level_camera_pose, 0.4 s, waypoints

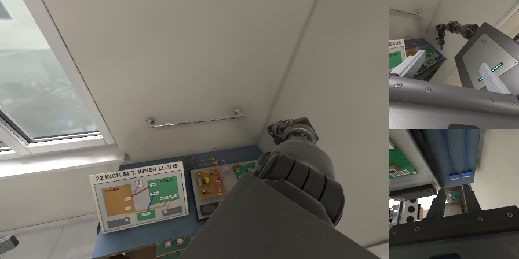R 532 683 435, 13 85 -51, 97 -1 23, 35. L -275 251 3, 86 7 51, 49 -38 -78, 110. Base. Head -46 38. Camera 785, 0 61 79, 100 0 0
R633671359513585449597499523035 L431563251586507551549462422110 B500500500 E500500

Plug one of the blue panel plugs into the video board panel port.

R634674357513581442598499521035
